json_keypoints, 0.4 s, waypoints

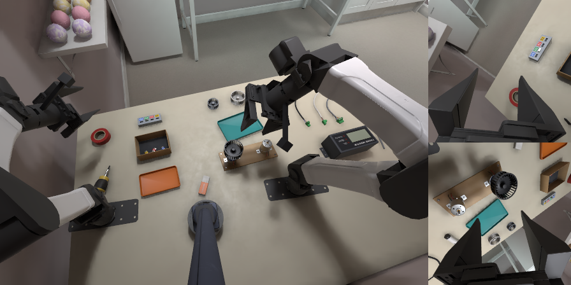R 199 -171 149, 19 43 -88, 2 90 44, 75. L 361 303 175, 70 -31 -64, -70 -44 -56, 75. Camera -94 -10 628, 49 -7 -87, -15 -99 0
{"right": {"points": [175.9, -222.8, 254.5, 197.9, -213.5, 127.7, 199.6, -128.4, 169.8]}, "left": {"points": [276.9, 339.3, 251.9, 328.2, 281.7, 148.4, 394.8, 323.4, 201.8]}}

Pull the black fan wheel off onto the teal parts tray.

{"right": {"points": [164.5, -179.4, 254.4, 209.6, -180.2, 133.5, 160.6, -101.0, 152.0]}}
